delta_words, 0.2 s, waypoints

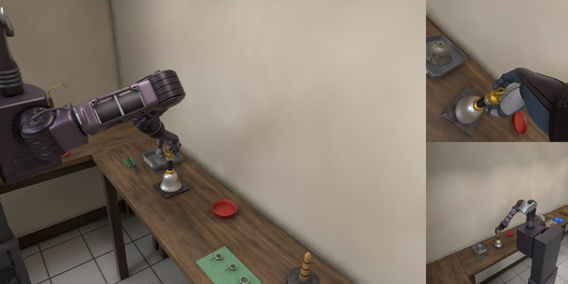R -160 610 1094, 0 100 -1, 79 1 62, 34, tips 12 16 104, 20 63 105, 5 62 105, -8 34 54, -18 33 47. Base. Camera 768, 1 46 89, 100 -1 0

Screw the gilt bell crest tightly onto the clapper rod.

R right 2 down 1 near 1 ccw 27 tipleft 1 close 1t500500500i500500500m500500500r500500501l500500501 B500500500
